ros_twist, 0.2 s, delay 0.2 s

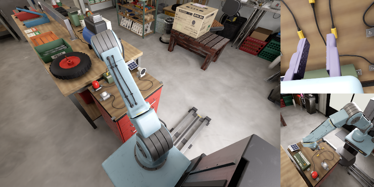R 543 -188 875, -42 4 -91, 7 100 1, 30. Camera -5 133 1494, 45 -42 -79, -68 -73 0

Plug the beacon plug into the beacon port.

twist: {linear: {x: -0.072, y: -0.021, z: -0.118}, angular: {x: 0.00, y: 0.37, z: -0.01}}
gripper: {position: 0.030}
